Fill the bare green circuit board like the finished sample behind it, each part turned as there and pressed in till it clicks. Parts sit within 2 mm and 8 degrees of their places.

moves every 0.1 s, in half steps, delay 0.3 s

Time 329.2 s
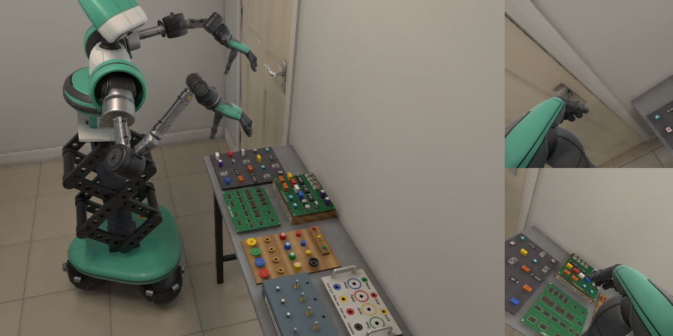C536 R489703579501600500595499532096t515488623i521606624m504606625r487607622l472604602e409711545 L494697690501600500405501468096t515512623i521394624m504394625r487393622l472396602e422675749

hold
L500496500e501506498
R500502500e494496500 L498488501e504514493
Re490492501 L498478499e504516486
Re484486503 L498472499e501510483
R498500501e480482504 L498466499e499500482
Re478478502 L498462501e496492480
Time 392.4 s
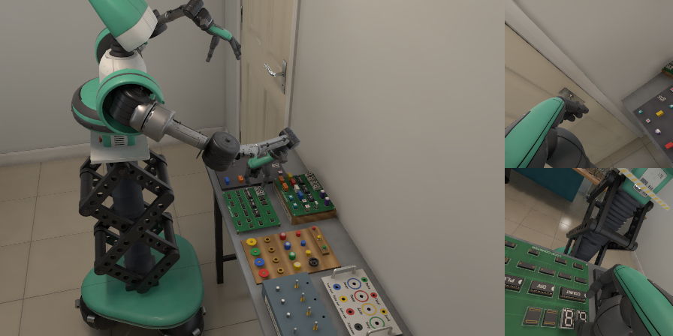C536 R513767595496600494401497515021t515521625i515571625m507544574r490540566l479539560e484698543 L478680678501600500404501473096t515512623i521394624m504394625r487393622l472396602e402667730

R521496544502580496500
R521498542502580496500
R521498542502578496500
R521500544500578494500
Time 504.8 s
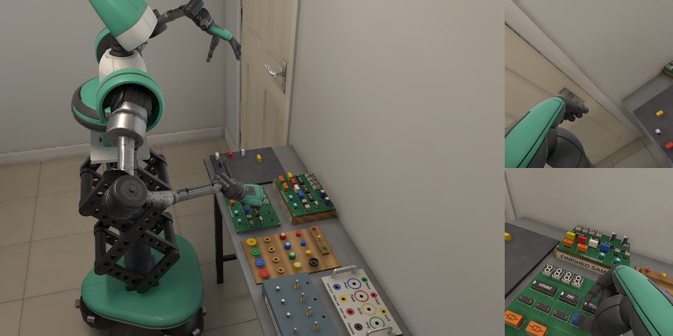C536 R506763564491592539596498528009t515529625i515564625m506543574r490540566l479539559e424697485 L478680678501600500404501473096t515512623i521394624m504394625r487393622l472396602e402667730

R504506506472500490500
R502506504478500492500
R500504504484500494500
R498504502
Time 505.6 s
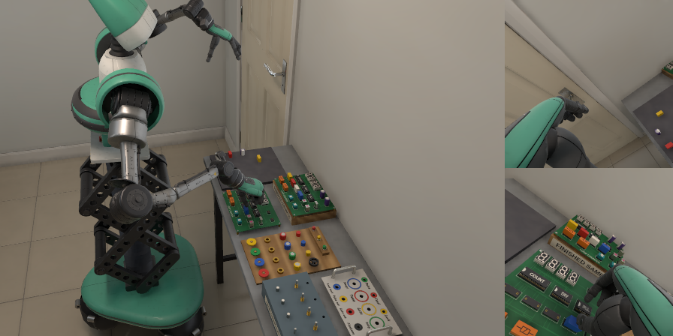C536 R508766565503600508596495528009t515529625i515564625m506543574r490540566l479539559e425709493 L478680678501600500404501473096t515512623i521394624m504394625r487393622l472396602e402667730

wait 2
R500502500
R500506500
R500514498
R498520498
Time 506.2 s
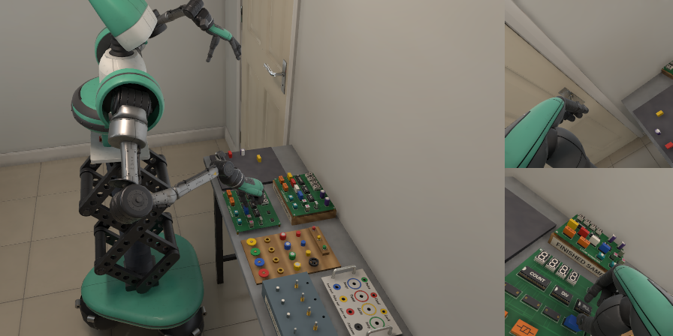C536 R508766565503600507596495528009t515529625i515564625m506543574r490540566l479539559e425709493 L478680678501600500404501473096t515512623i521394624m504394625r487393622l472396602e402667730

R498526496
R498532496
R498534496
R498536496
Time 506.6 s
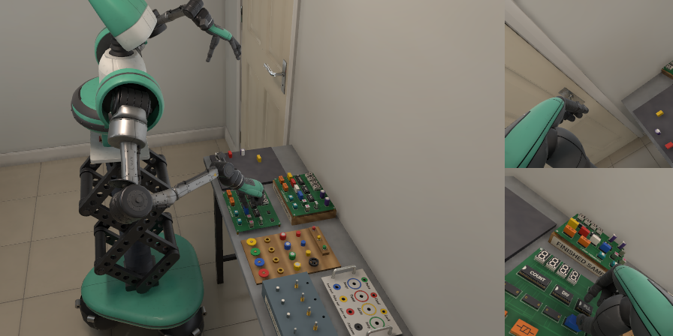C536 R508767565503600507596495529009t515529625i515564625m506543574r490540566l479539559e425709493 L478680678501600500404501473096t515512623i521394624m504394625r487393622l472396602e402667730

hold
R500536496500500500500
Rt500498501
hold
Rt501497501
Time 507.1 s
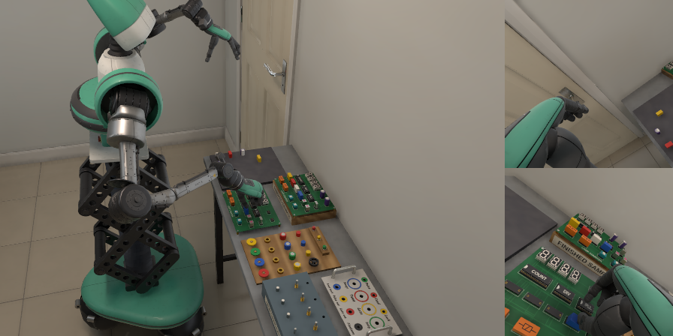C536 R508767565503600507596495529008t515531624i515564625m506543574r490540566l479539559e425709493 L477680678501600500404501473096t515512623i521394624m504394625r487393622l472396602e402667730

R502526496t501497502
R504508498
R504494506
R500488514
R494482530
R487480544t500501499
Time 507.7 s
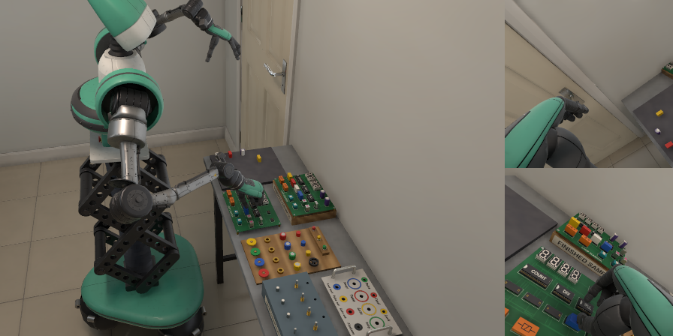C536 R508767565502600507596496529009t515530625i515564625m506543574r490540566l479539559e426709493 L478680678501600500404501473096t515512623i521394624m504394625r487393622l472396602e402667730

R481482566t500500499i500501500
R479488582498500498500
R477492596
R474496604
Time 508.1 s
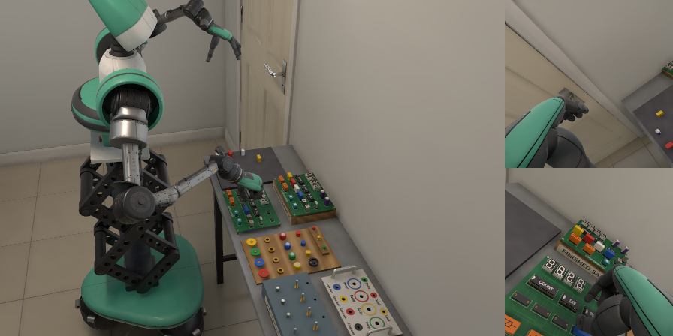C536 R507764572503600507596495529010t515529625i515564625m506543574r490540566l479539559e426712495 L478680678501600500404501473096t515512623i521394624m504394625r487393622l472396602e402667730

R472498608498502500500
R470500610
R470500610498500498500
R472502608498500498500e517536590
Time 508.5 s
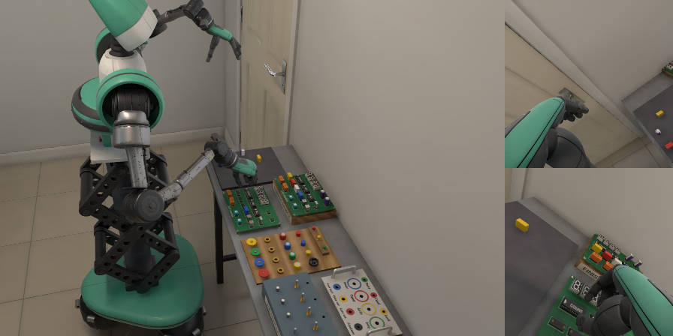C536 R502763591504600506596495528011t515528624i516565626m506544574r490540566l479539559e429724508 L478680678501600500404501473096t515512623i521394624m504394625r487393622l472396602e402667730

R472500608e517530592
R472500608e513524594
R470500610500500498500e513516594
R470502610498502498500e531504584
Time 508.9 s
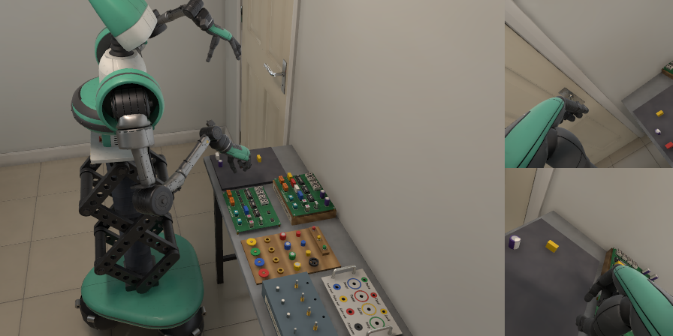C536 R496763613505600504596494527011t515528624i516565626m506544574r490540566l479539559e432733527 L478680678501600500404501473096t515512623i521394624m504394625r487393622l472396602e402667730

R472504604498502498500e531496580
R477508594e517496578
R479512582500500500500e501496570
R481514566500500498500e499496556
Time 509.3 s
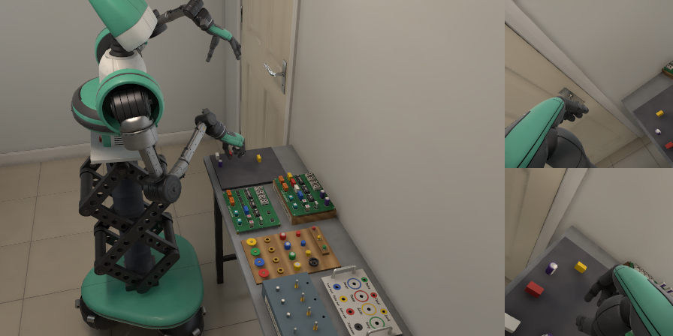C536 R491763635506600503596494527011t515528624i516565626m506544574r490540566l479539559e436737546 L478680678501600500404501473096t515512623i521394624m504394625r487393622l472396602e402667730

R487514546500500498500
R494516526
R498512510
hold
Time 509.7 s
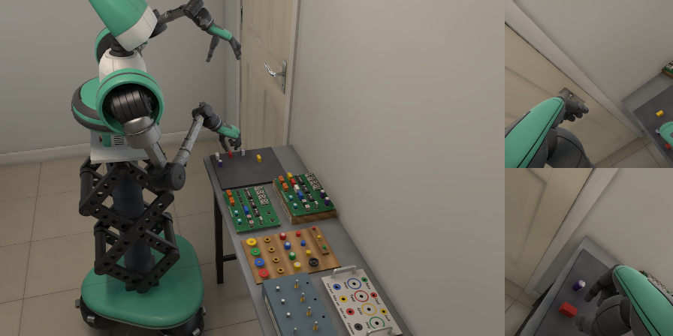C536 R487766651507600502596493526011t515528624i516565626m506544574r490540566l479539559e438736560 L478680678501600500404501473096t515512623i521394624m504394625r487393622l472396602e402667730

hold
hold
R498508500500502500500
R496516498500504500500
R496520498
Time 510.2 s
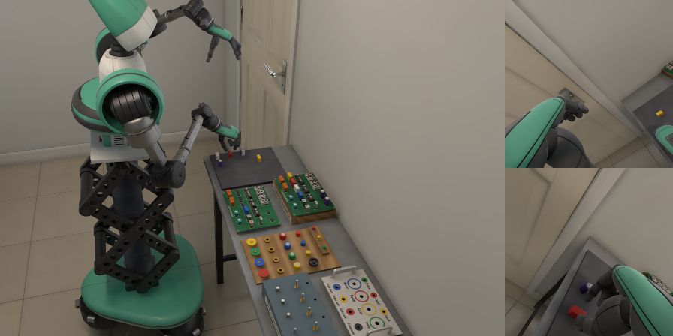C536 R486768653507600502596493526011t515528624i516565626m506544574r490540566l479539559e437736563 L478680678501600500404501473096t515512623i521394624m504394625r487393622l472396602e402667730

R498520500t500503500i500497500
R500518500t500505500i500495500
R500512500t500505500i500495500
Rt499505500i500494500
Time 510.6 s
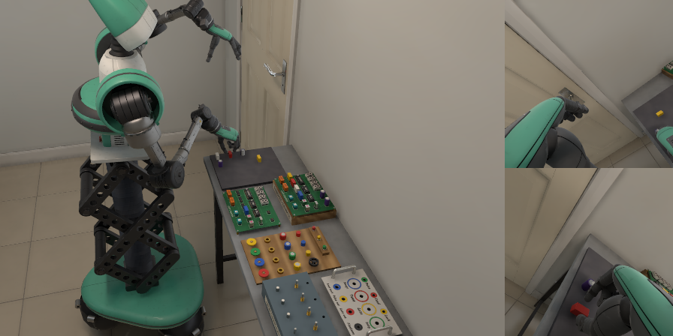C536 R486770653507600502597493525011t515528624i516565626m506544574r490540566l479539559e436736563 L478680678501600500404501473096t515512623i521394624m504394625r487393622l472396602e402667730

Rt499505500i500495500
R500500500t500505500i501494500
Rt501503499i501496499
Rt501507498i501492497m500500498r500500498l500501499
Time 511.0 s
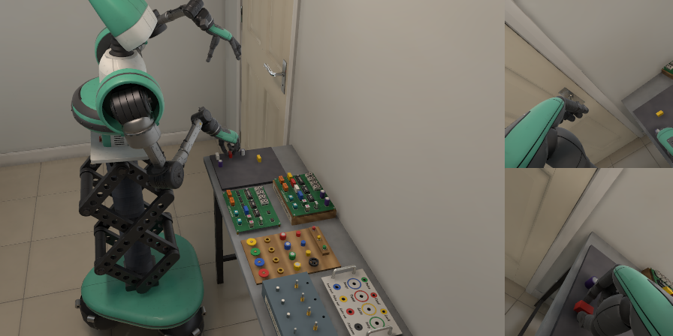C536 R486773653507600502597493525003t515533624i516560626m506544574r490540566l479539559e436736563 L478680678501600500404501473096t515512623i521394624m504394625r487393622l472396602e402667730

Rt501511496i502488495m500500497r500500497l501500497
Rm500500497
R500496500t501513496i502488496m500500497r500500497l501500497
R500486500m500500497r500500497
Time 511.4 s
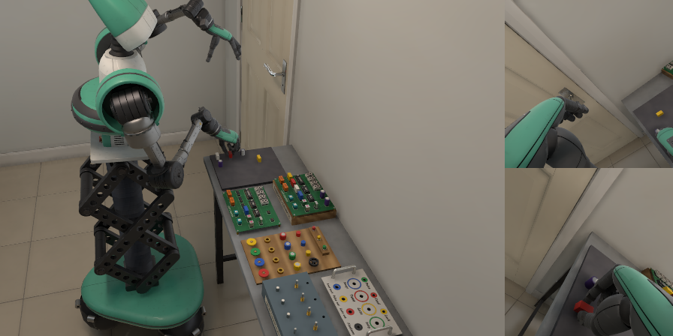C536 R486773653507600502597493525001t515534625i516557626m506544574r490540566l479539559e436736563 L478680678501600500404501473096t515512623i521394624m504394625r487393622l472396602e402667730

R500478492m500500497l500500498
R502476478m500500497r500500497l500500498
R507482458
R513484438m500500497r500501497l500501498
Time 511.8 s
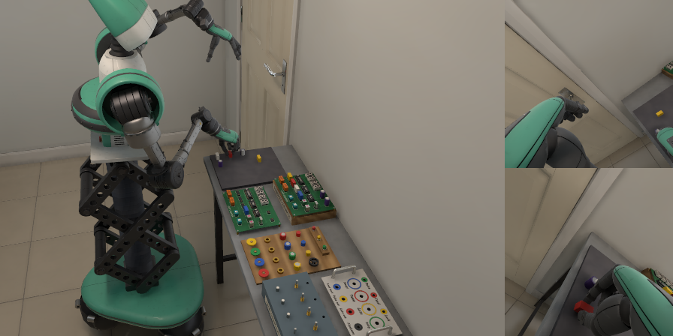C536 R486772653507600502597493525001t515535624i516557626m506544570r490540562l479539556e436736563 L478680678501600500404501473096t515512623i521394624m504394625r487393622l472396602e402667730

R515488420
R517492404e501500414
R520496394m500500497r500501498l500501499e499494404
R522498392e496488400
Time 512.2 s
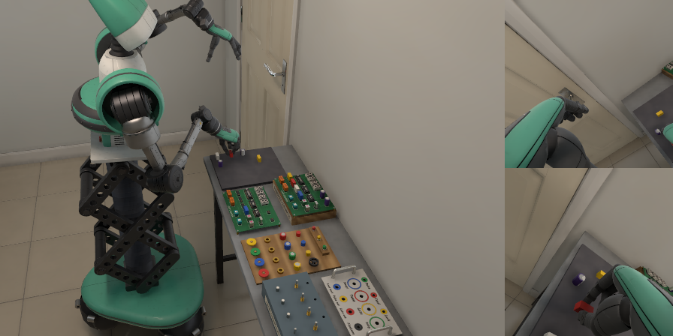C536 R487768645507600502597493525001t515535624i516557626m506544567r490540559l479539553e436737557 L478680678501600500404501473096t515512623i521394624m504394625r487393622l472396602e402667730

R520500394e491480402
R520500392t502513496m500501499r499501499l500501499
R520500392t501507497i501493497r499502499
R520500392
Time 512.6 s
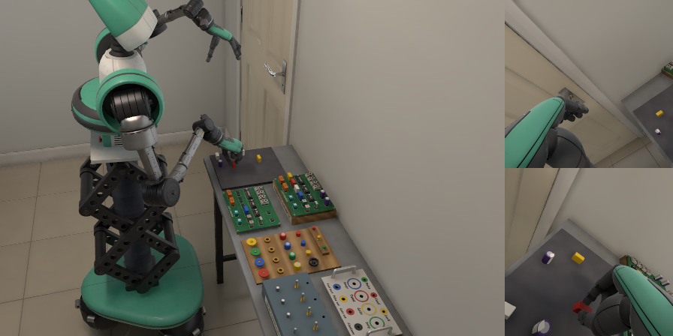C536 R491767625507600503597493525001t515535624i516557626m506544564r490541557l478541552e435736538 L478680678501600500404501473096t515512623i521394624m504394625r487393622l472396602e402667730

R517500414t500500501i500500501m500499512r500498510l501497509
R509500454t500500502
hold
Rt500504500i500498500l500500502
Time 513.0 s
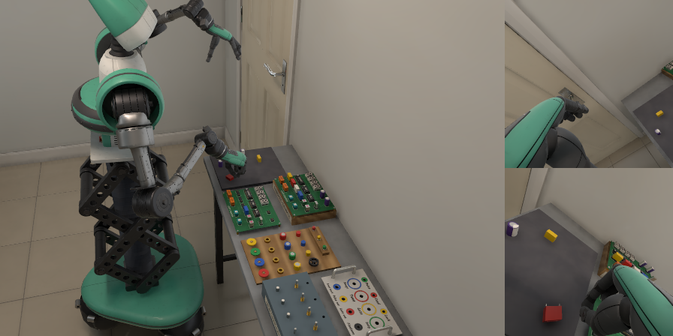C536 R495767603507600503597493525000t515540623i517551624m507545563r490543556l478542551e433729518 L478680678501600500404501473096t515512623i521394624m504394625r487393622l472396602e402667730

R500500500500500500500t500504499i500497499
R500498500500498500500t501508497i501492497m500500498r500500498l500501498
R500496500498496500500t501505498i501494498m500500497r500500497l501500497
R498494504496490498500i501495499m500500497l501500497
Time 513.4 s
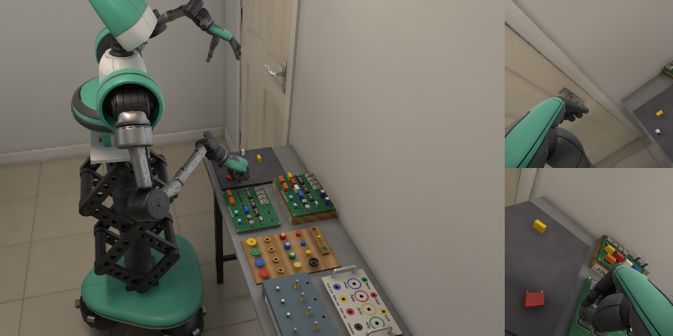C536 R496767597507600502597493525000t515540625i517552626m507544574r490540566l479539560e432726513 L478680678501600500404501473096t515512623i521394624m504394625r487393622l472396602e402667730

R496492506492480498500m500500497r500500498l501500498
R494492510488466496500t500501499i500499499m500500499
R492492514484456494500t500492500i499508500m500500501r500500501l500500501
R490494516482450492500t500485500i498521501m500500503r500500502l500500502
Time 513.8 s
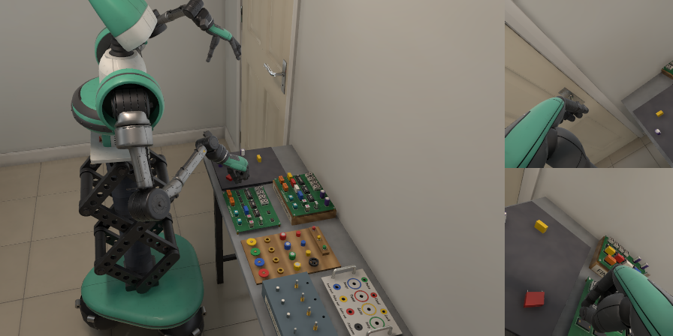C536 R496766597507600501596493528000t515541624i517552626m507544572r490540563l479539557e433726512 L478680678501600500404501473096t515512623i521394624m504394625r487393622l472396602e402667730

R488496518480446490500t500484500i498520500m500500503l500500503
R488498518482446488500r500500502
R488498518484446486500r500500502
R486498518486446486500
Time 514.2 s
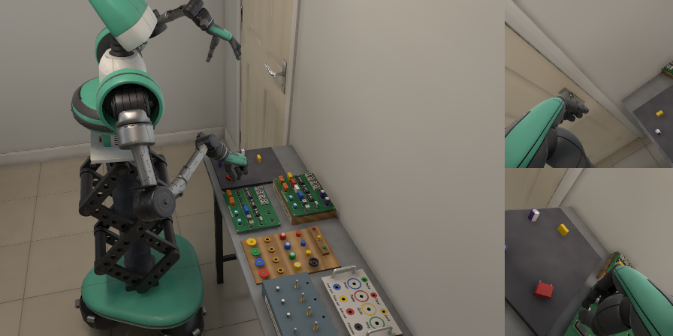C536 R494765600512599493584493554002t515534624i516558626m507544572r490540563l479539557e438723510 L478680678501600500404501473096t515512623i521394624m504394625r487393622l472396602e402667730

R486500518488446484500
R486502516490446484500
R486502514490446482500
R486502514492446482500
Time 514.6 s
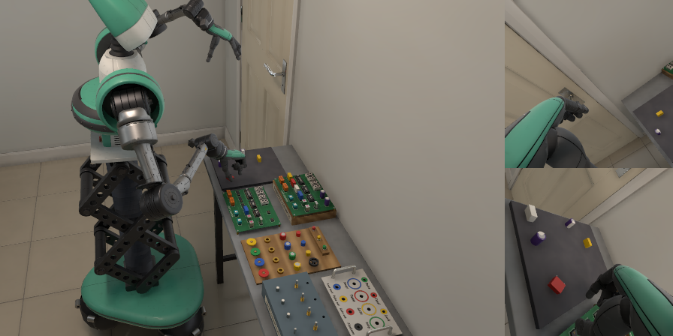C536 R492764603525596488557495582020t515522624i515572626m507544574r490540566l479539559e443718507 L478680678501600500404501473096t515512623i521394624m504394625r487393622l472396602e402667730

R486504514494446480500
R488506512496446480500
R488508512498446480500
R490508512500448480500
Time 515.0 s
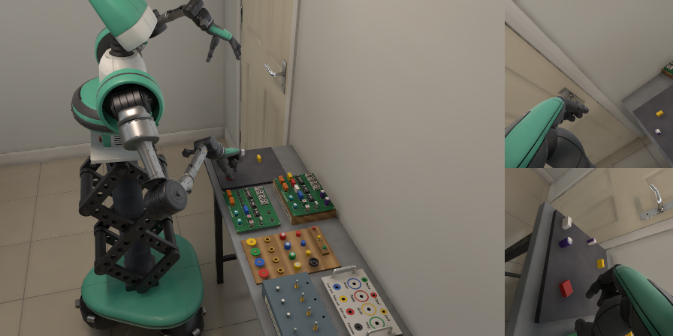C536 R490764607541591494522497598021t515522624i515572626m507544574r490540566l479539560e447713504 L478680678501600500404501473096t515512623i521394624m504394625r487393622l472396602e402667730

R490510512502446480500
R490512510504446482500
R490512508508446482500
R492512506508450484500
